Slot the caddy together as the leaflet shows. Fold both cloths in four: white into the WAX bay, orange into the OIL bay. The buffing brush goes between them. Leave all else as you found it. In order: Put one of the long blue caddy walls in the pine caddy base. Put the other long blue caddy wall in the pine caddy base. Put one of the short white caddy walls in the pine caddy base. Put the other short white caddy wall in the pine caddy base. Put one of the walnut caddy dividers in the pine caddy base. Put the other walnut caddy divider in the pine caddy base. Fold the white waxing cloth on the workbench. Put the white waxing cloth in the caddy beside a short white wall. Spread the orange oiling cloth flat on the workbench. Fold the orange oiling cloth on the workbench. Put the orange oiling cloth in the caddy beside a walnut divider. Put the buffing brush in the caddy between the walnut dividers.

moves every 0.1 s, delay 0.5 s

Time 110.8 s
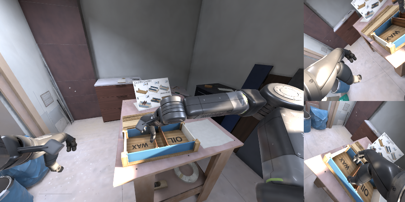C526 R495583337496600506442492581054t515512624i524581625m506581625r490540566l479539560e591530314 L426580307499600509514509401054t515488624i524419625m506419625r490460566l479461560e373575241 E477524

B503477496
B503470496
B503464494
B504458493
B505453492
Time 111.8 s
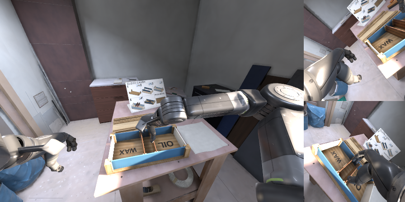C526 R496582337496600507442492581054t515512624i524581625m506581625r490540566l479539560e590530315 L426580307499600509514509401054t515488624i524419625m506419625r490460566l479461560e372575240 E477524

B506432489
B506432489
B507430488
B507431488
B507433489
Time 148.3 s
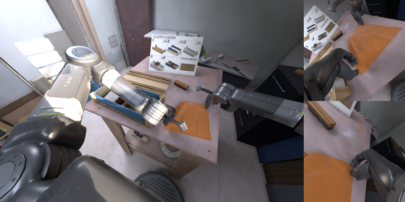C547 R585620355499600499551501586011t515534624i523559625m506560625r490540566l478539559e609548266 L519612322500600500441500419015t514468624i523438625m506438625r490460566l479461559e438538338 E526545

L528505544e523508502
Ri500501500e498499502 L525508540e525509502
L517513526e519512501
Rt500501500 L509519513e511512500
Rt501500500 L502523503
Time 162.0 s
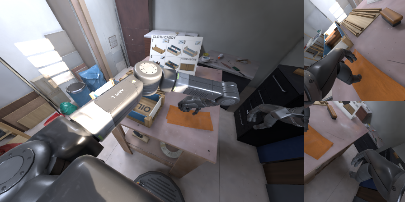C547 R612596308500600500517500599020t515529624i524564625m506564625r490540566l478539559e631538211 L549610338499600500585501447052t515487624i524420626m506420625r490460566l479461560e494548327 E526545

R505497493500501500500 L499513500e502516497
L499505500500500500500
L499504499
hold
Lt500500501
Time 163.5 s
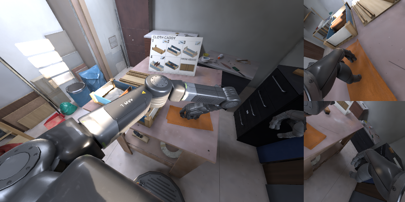C546 R623591298500600500521500598020t515529624i524564625m506564625r490540566l478539559e631541197 L553620336500600500596500473051t515486625i524420625m506420625r490460566l479461560e502557321 E526545

Li500505500m500505500
L498502499t501495500i500505500m500505500
Li500505500m500505500
Lt500494500i500505500m500505500
Lt500494500i500505500m500505500
Lt500494500i500505500m500505500
Lt501493500i500506500m500505500
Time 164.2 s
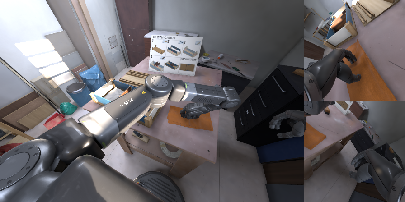C547 R623591298500600500521501598020t515529624i524564625m506564625r490540566l478539559e631541197 L553620336500600500596500473045t514485625i524425625m506425625r490460566l479461560e502557321 E526545

Lt501492499i500506500m500505500
L498503500t501492499i500506500m500505500
Lt500493500i500506500m500505500
Lt500495500i500506500m500505500
Lt500495500i500506500m500505500
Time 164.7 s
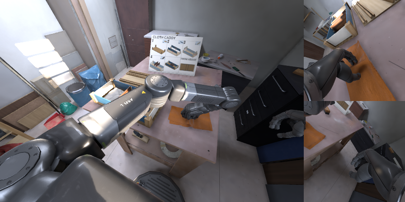C547 R623591298500600500521501598020t515529624i524564625m506564625r490540566l478539559e631541197 L553620335500600500596500473033t514481625i524432626m506432625r490460566l479461560e502557321 E526545

L499502499t500493500i500506500m500506500
Li500506500m500506500
Lt500493500i500507500m500506500
L499503500t500493500i500507499m500506500
Lt500492499i500506498m500506499
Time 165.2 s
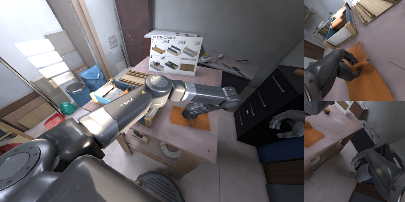C547 R623591298500600500521500598020t515529624i524564625m506564625r490540566l478539559e631541197 L553620336499600500596501473017t515473625i524441626m506440626r490460566l479461560e502557321 E526545

Lt501492498i499504499m500503499
L499502499t502485495i497507497m499506496r500500498l500499498
Lt502479493i496510496m499509495r500500497l501500497
Lt503477492i496511495m499510495r500500497l501500497
R498499500 L498502500r500500497l501499497
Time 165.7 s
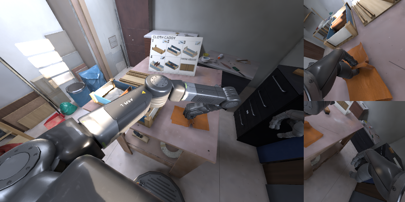C547 R623591298500600500521501598020t515529624i524564625m506564625r490540566l478539559e631541197 L553620336499600500596501473003t514467626i524449626m507448626r490460566l479461560e502557321 E526545

L498503500r500500497l501500497
Lm497509495r500500497l500500498
Lr500500497l500500498
Lr500499497l500500498
Ll500499498
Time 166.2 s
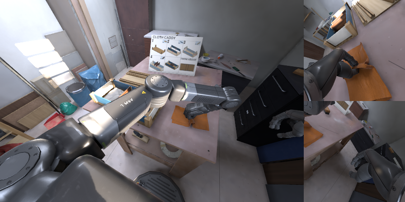C547 R623591298500600500522501598020t515529624i524564625m506564625r490540566l478539559e631541197 L553620335499600500596501473000t514465625i524450625m508450626r490460563l479461557e502557321 E526545

Ll500499498
L498502499r499499499
L497495500l500499499
L496486500r500499499e500487502
L496471501r500499499e499473503
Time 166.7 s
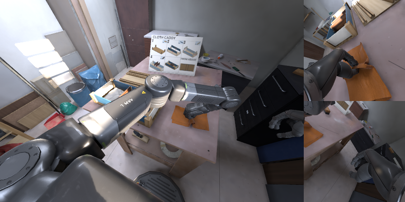C547 R623591298500600500521501598020t515529624i524564625m506564625r490540566l478539559e631541197 L553620336500600500596500473000t514465625i524450625m507450626r490459558l479460553e502557321 E526545

L495458502r500499499e498462503
L493451502r500499499e495456502
L489449501500501500500e492455502
Re500501499 L480454500500503500500e481457506
L469462499500506500500e471459510
L459472498500508500500e463455509
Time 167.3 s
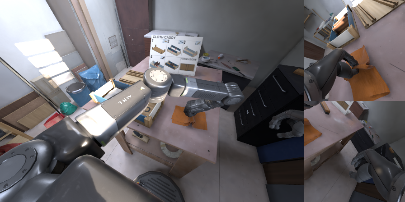C547 R623591298500600499521501598020t515529624i524564625m506564625r490540566l478539559e631541196 L552612336499600500596501473000t514465625i524450625m507449626r490458556l478459551e501552321 E526545

L453480497500509500500e459453505
L449486497499509500500e458457502
L449489499499509500500e456470504
L451495504499507501500e458478503
L454501510500504501500e462482501
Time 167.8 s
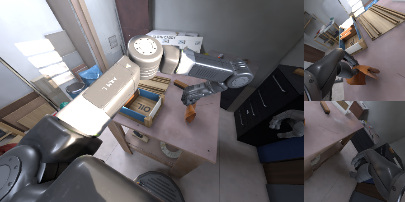C547 R623591298500600500522501598020t515529624i524564625m506564625r490540566l478539559e630541196 L542590336500600501594500467000t514465625i524450625m507449626r490457556l478459551e493529325 E526545

L457507515500502501500e465490502
L459511518e466498505
L462515519
L465517518500500500500e469512509
L466520517e471518510
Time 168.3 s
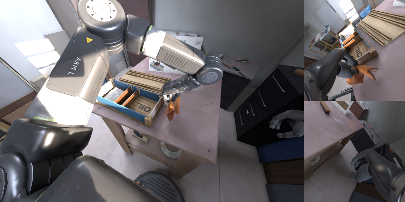C547 R623591298500600500522501598020t515529624i524564625m506564625r490540566l478539559e631541196 L518585337500600500589500454000t514465625i524450625m507449626r490457556l478459551e470511328 E526545

L468521515500500501500e475514507
L471522514501500503500e484511505
L474523513503500504500
L477523511503500505500
L479522510503500505500
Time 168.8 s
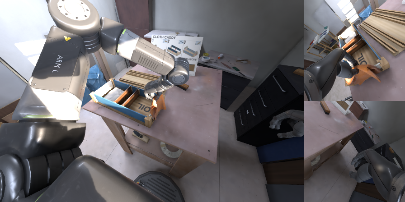C547 R623591297500600500521501598020t515529624i524564625m506564625r490540566l478539559e631541196 L499592346500600500588500453000t514465625i524450625m507449626r490457556l478459551e453510330 E526545

L481521509503500505500e498516506
L483520508503500505500e496520507
L486518507503500504500e497519506
L488515505502500503500e498513504
L492509503502500502500
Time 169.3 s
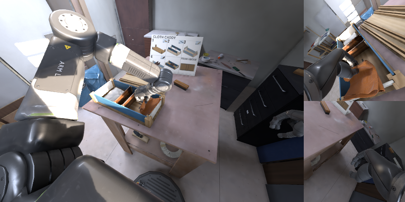C547 R623591297500600500521501598020t515529624i524564625m506564625r490540566l478539559e631541196 L486604353494600503588507453000t514465625i524450625m507449626r490457556l478459551e445517333 E526545

L496503501501500501500
hold
hold
hold
hold
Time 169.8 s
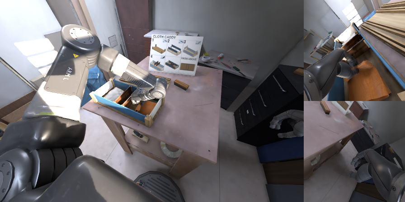C547 R623591297500600500521501598020t515529624i524564625m506564625r490540566l478539559e631542196 L478613356487599507587515453000t514465625i524450625m507449626r490457556l478459551e444525336 E526545

hold
L498499500
hold
hold
L499500500
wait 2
Lt502483494i498507497m499506496r500500501l500500501
Lt501493497i499497500m499497498r500503503l501501503
Lt501503499i500488501m499489499r500502506l501502507
Lt501506500i500487501m499489500r500501508l500501504
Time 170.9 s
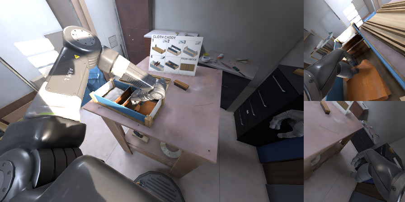C547 R623591297500600500521501598020t515529624i524564625m506564625r490540566l478539559e631541196 L478614357486599507587516453000t514465625i524450625m507449626r490457556l478459551e444526336 E526545

Li499489499m500491500r500500506
Li499496499m500496500r500500504l500500502
Lt500501500m500499501
hold
L499492499m500501500l500500501
L500483499
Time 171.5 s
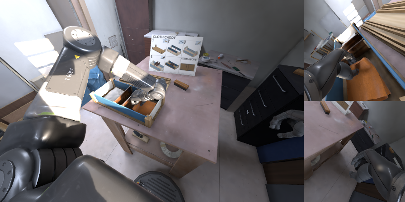C547 R623591297500600500521501598020t515529624i524564625m506564625r490540566l478539559e631541196 L478614357486599507587516453014t515468624i524438626m506438625r490460563l478460557e444526336 E526545

L501472499
L502464499t500502500i500499500m500498500
L507461501499504502500t500507500i500493500m500492500
L514463505499509504500t500513500i500487500m500487500
L525474512497517507500t500515500i500485500m500486500e521484495
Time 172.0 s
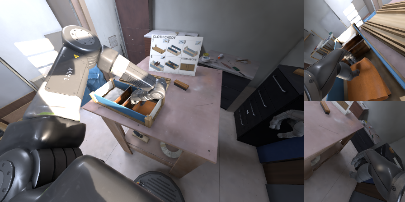C547 R623591297500600499521501598020t515529624i524564625m506564625r490540566l478539559e631541196 L478613357486599507587516453018t515470624i523436625m506436626r490460566l478460559e444526336 E526545

L536485519496525509500t500510500e531489497
L543493524495530511500e536496499
L544495525495532512500e534499499
L543496525496532512500e531500498
L543496524496532511500e525504499
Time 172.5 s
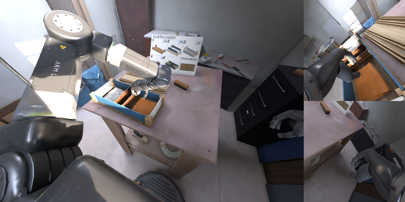C547 R623591297500600500522501598020t515529624i524564625m506564625r490540566l478539559e631541196 L483595358483598508582518446037t515479625i523427625m506426625r490460566l478460559e442517333 E526545

L543496524495532511500e519511502
L543496524495532511500e514515504
L542496524496532511500e513518505
L542496524496532511500
L542496523495532511500
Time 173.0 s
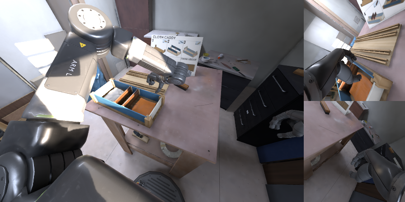C547 R623591297500600500522501598020t515529624i524564625m506564625r490540566l478539559e631541196 L504592370468594512539525411052t515486625i523419625m506420625r490460566l478460559e458515332 E526545

L543495524495533511500
L542498523496531510500e514521503
L542501522496530510500e516529504
L540510520496525508500e522531501
L539518517497521507500
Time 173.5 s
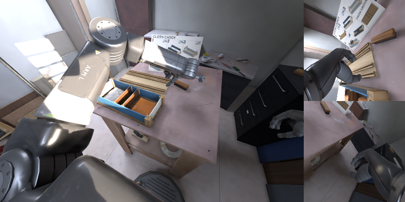C547 R623591297500600499521501598020t515529624i524564625m506564625r490540566l478539559e631541196 L526589383459588524482518403052t515486625i523419625m506420625r490460566l478460559e467521333 E526545

L534527511499514504500
L529531506500508502500
L521529503
L514523501
L507513500
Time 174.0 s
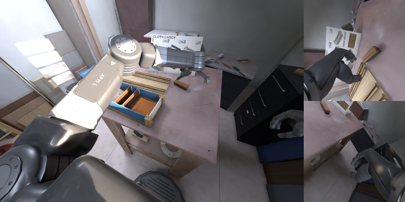C547 R623591297500600499522501598020t515529624i524564625m506564625r490540566l478539559e631541196 L547590394458583538436503423052t515486625i523419625m506420625r490460566l478460559e477531333 E526545

L502505500500500499500
hold
hold
hold
L499505501e503510499
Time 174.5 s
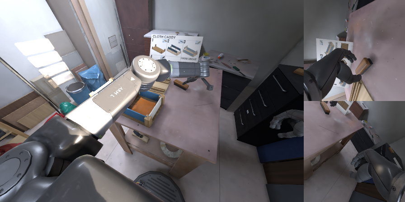C547 R623591297500600500522501598020t515529624i524564625m506564625r490540566l478539559e630541196 L560604397459582541428499430052t515486625i523419625m506420625r490460566l478460559e491545328 E526545

L500512503e504518497
L500518504e506523495
L500520504e508523494
L500519504e510521492
L500516503e509519492
L499508502
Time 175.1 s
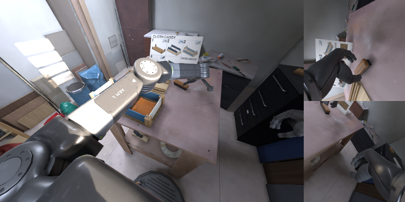C547 R623591297500600500521501598020t515529624i524564625m506564625r490540566l478539559e631541196 L560605397460582541428500430052t515486625i523419625m506420625r490460566l478460559e492547328 E526545

L499503500
hold
Lt500496500i500503500m500503500
Lt500490500i500508500m500508500
Lt500487500i500512500m500512500
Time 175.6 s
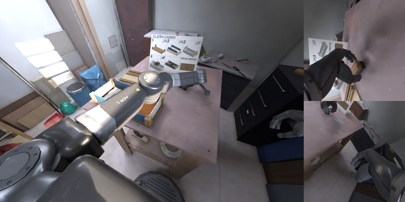C547 R623591297500600499521501598020t515529624i524564625m506564625r490540566l478539559e631541196 L561615400460582541428500430052t515486625i523419625m506420625r490460566l478460559e496558325 E526545

Lt500488500i500511500m500512500
Lt500499499i501500500m500501499
Lt501489497i500502499m500503498r500500498l501500499
Lt502479494i499507498m500507497r500500497l501500497
Lt502476492i498511497m499511496
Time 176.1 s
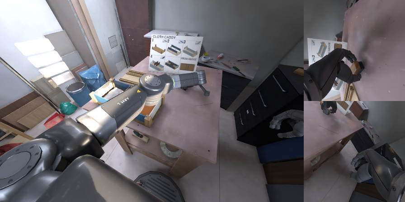C547 R623591297500600500521501598020t515529624i524564625m506564625r490540566l478539559e631541196 L561616400460582541428500430044t515482625i523423625m506423625r490460566l478460559e496559324 E526545

Lt502478493r500500497l500500498
Lt502477493i499513497m499514496r500500497l500500498
Ll500499498
Lt501477493m500513496r500500497l501499498
hold
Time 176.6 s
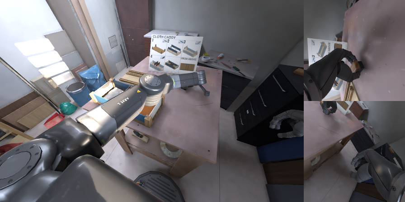C547 R623591297500600500522501598020t515529624i524564625m506564625r490540566l478539559e631541196 L561616400460582541428500430031t516475624i524428625m507429625r490460564l479460558e496559324 E526545

Lr500499497l500499498
L498494498
L497486496
L495473493r499499498l500499498e485489511
L493460490
